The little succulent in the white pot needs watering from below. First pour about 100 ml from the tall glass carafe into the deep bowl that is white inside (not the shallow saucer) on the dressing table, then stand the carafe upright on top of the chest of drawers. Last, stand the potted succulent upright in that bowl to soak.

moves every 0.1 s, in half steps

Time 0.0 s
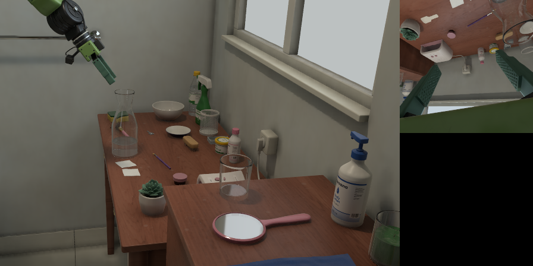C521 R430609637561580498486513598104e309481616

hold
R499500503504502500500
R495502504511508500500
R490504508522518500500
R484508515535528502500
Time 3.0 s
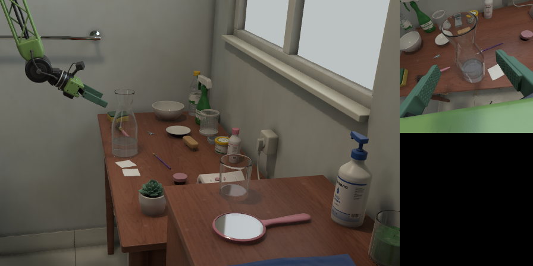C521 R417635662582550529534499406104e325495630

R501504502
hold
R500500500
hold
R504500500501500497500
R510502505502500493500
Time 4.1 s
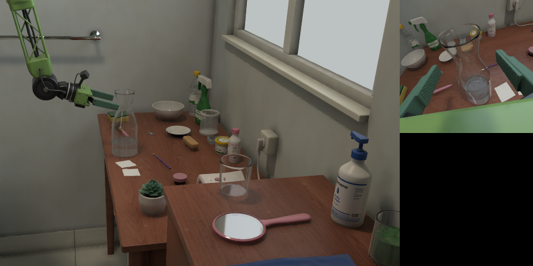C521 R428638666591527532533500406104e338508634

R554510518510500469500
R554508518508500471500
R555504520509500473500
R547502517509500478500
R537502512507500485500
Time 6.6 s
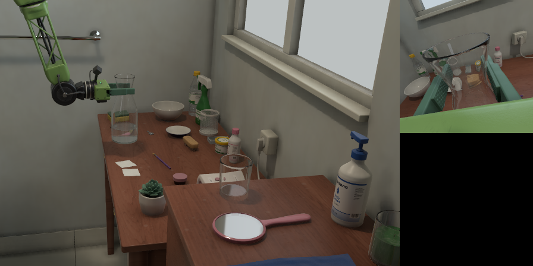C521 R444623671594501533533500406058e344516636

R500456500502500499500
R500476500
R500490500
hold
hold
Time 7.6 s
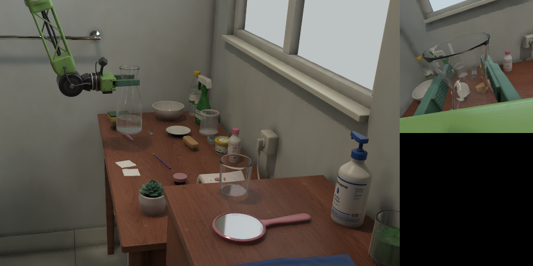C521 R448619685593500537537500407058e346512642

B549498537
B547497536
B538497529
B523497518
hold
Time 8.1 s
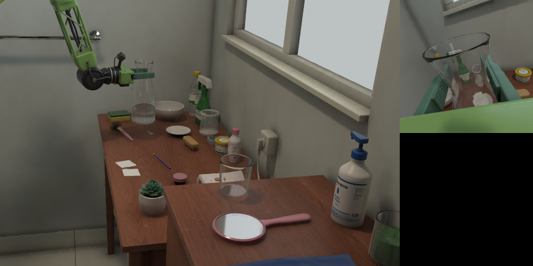C521 R457619714589500547547501411058e360512663

hold
hold
hold
hold
hold
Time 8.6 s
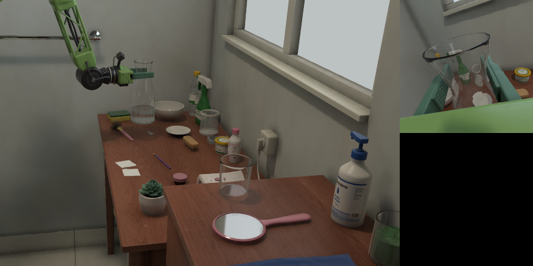C521 R456619713589500546546500411058e360512662

R504500505497502497500
R507502512490502495500
R515508524483504494500
R521510533478506491500
R526514541472508487500
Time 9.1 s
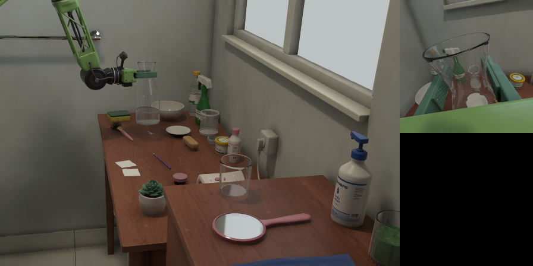C521 R460621718590501543543483411058e360515666

R528514545469510486500
R528514545469510486500
R528514547469510486500
R530514546467510487500
R528514547465510487500
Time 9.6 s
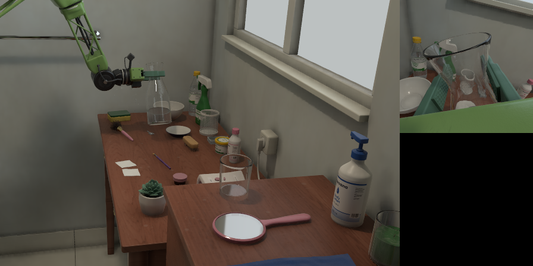C521 R468626730594500534530453417058e361524677

R528518545464510490500
R530520544463510488500
R528524547464508490500
R528530547464508490500
R527532543464508490500
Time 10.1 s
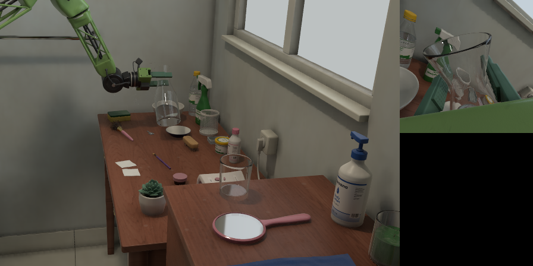C521 R476633742597501526518426435058e363534687

R525536544464508490500
R520538537464508490500
R518540532464506490500
R516542526465504492500
R514542525466502494500
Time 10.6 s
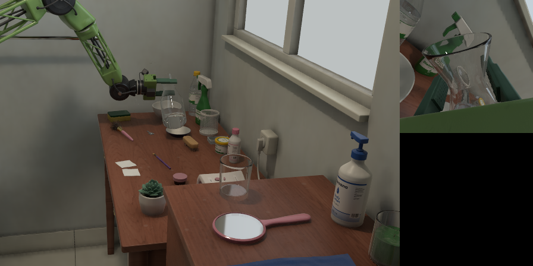C521 R482644751598500520508409460058e366549696

R510540520466500494500
R508538516467500493500
R506528511474500495500
R503518507482500496500
hold
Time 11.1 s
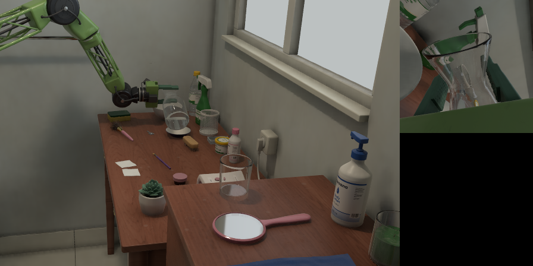C521 R483653754598500520505403478058e369558700

R500500500
hold
hold
R500496500
hold
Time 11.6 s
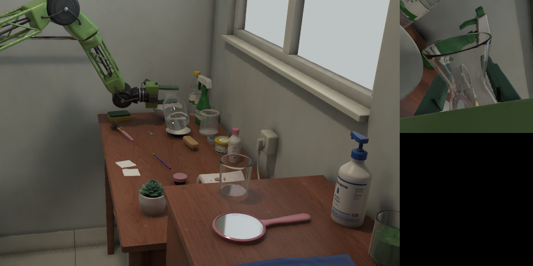C521 R483653754598500520505403478058e369558700

hold
hold
R501496502486500497500
R500496506479502495500
R500496511474502495500
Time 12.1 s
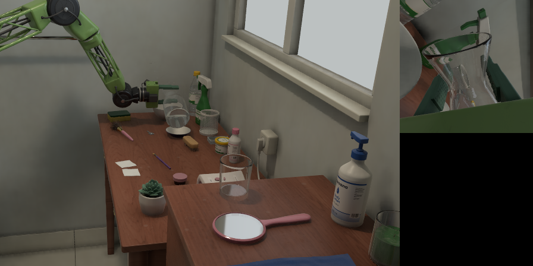C521 R484653755598500520503401485058e369558700

R499496513472500493500
R500496511470500494500
R500496511471500496500
R499496509477500496500
R500496506483500496500
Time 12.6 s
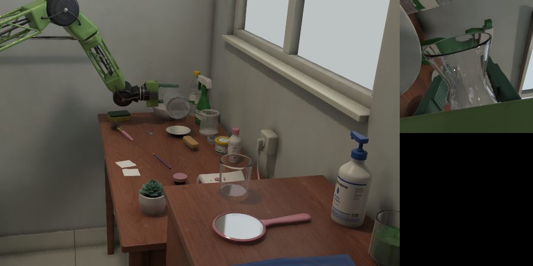C521 R484652758598500519499400504058e368559702

R499498503489500498500
hold
hold
hold
R500496500
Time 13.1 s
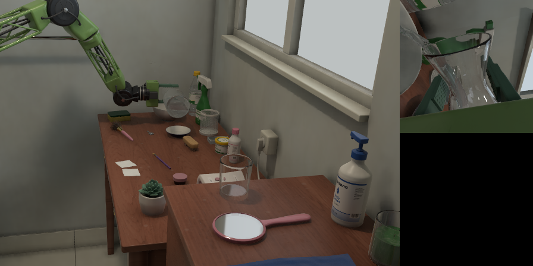C521 R483652758598500519499400507058e368559702

hold
hold
hold
hold
hold
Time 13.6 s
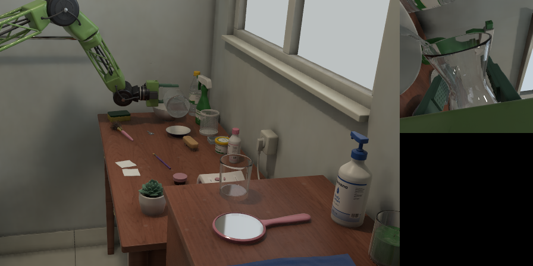C521 R484652758598500519499400507058e368559702

hold
R499496498
hold
hold
hold
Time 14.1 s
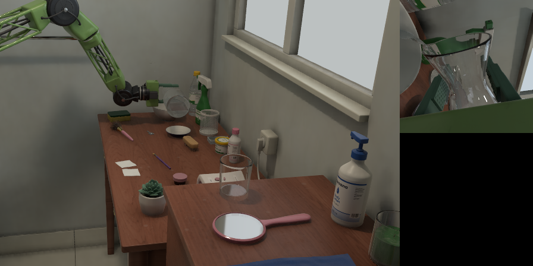C521 R484652758598500519499400507058e368559702

hold
hold
hold
hold
hold
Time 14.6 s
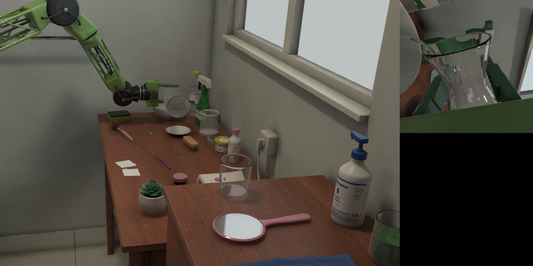C521 R484652758598500519499400507058e368559702

R500494496509500501500
R502492493523500504500
R501486491530500506500
R501476491528500507500
R500458489527500505500
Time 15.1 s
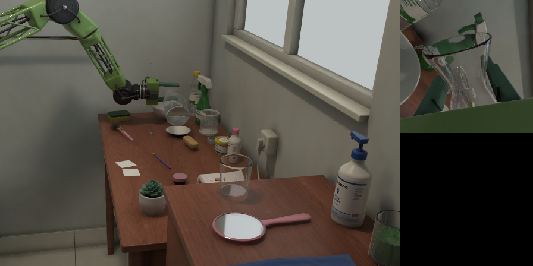C521 R484649756598501520505402479058e368557701

R501442487527500505500
R501432474527500505500
R501426457526500505500
R500424436526500505500
R499424423526498505500
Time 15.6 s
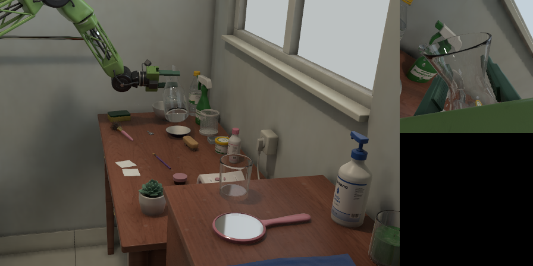C521 R484631745598501520511415449058e365542692

R501424416526498505500
R502424414524500506500
R499426413523500504500
R499428413525500503500
R500432410526500505500
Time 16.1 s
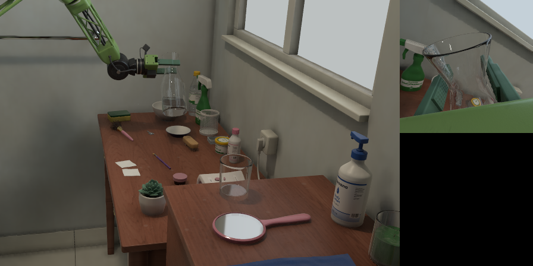C521 R484613722598501521516434427058e362522674

R500432410526498505500
R501436406523498504500
R500440404523500504500
R500440404523500504500
R499442402523500504500
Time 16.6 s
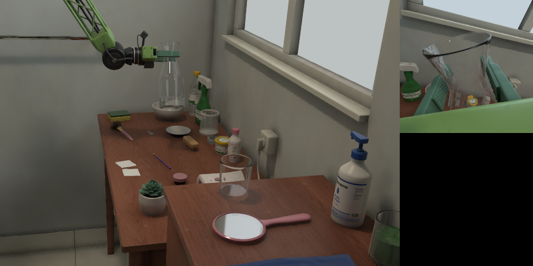C521 R484597698597501522521457412057e358507655

R501446399521500505500
R499448402522500507500
R499446402523498504500
R499446402523498504500
R501454406521500505500
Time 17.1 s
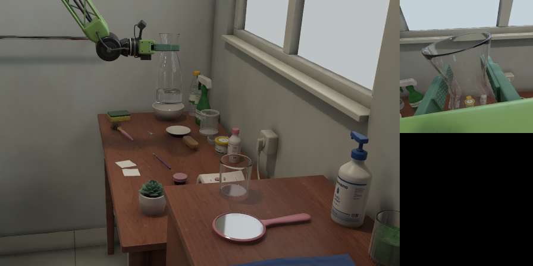C521 R484584671597501524523481405057e352495636

R501456416518500504500
R501466440513500501500
R501478463509500501500
R501490485
hold
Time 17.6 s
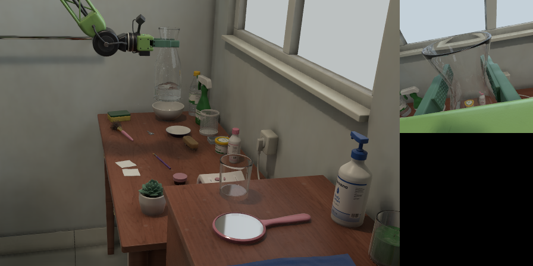C521 R484578660597501524524491403057e349490627

R499496498500500500500
R498496501503500501500
hold
R500498500502500499500
hold
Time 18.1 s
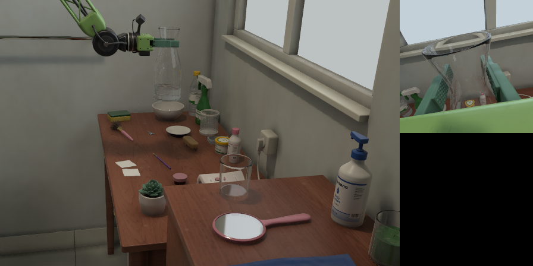C521 R484578660597501524524492403057e349490627

hold
hold
R498496501501500502500
B499501499
B499501491
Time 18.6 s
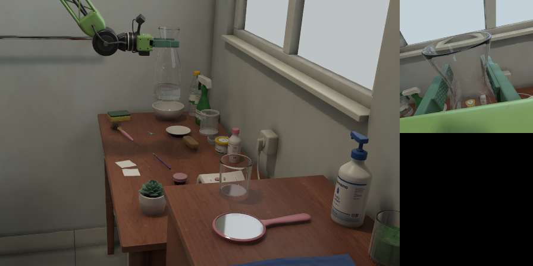C521 R484578660597501524524493403057e348490627

B500500478
B501499463
B500500451
B500501440
B500500432
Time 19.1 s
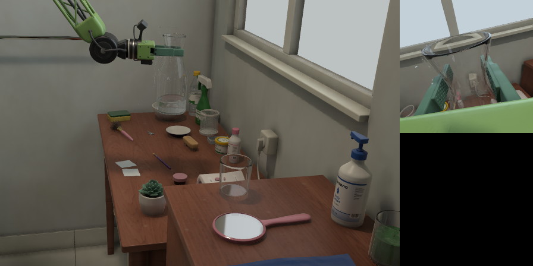C521 R491578616600501507507493401057e352490610

B500500427
R499498498 B500500425
B500500426
B500500430
B500500438
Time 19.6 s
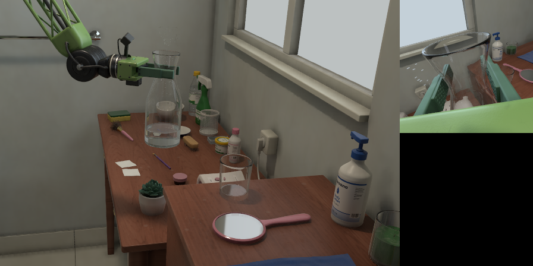C521 R488578552599501483483493402057e351490576

B500500448
B500500460
B500500474
B500500488
hold
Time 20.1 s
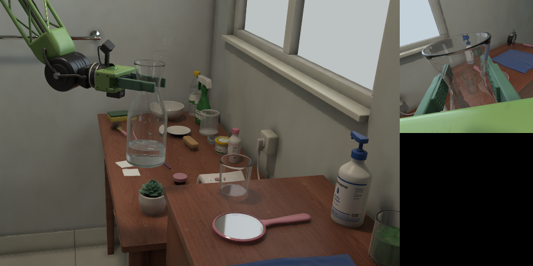C521 R480578518595501470470493405057e347490561

hold
hold
hold
hold
B500500502
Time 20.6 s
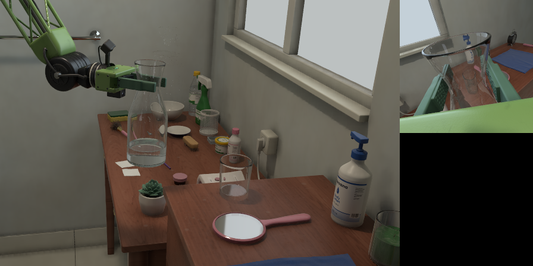C521 R480578519595501470470493405057e347490561

B500500509
B500500522
B500500537
B500500550
B500500561
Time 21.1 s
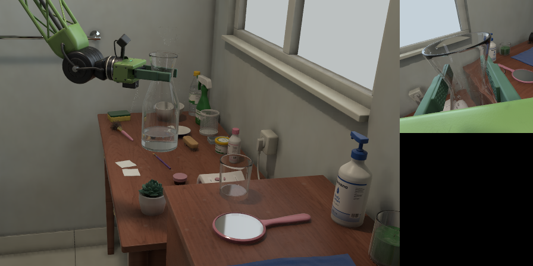C521 R487578544598501480480493402057e350490573

B500500568
B500500573
B500500575
B500500574
B500500570
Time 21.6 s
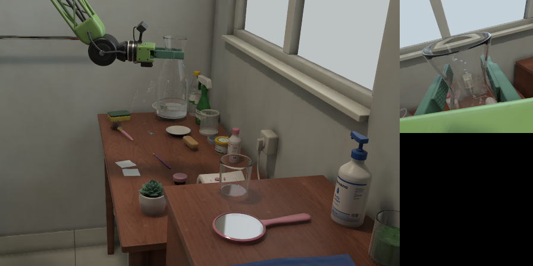C521 R491578621600501509509493401057e352490606

B500500563
B500500554
B500500542
B500500529
B500500514
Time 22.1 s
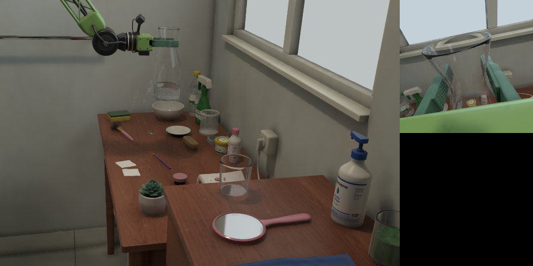C521 R483578663597501525525493403057e348490628

hold
hold
hold
hold
R500500513496500500500
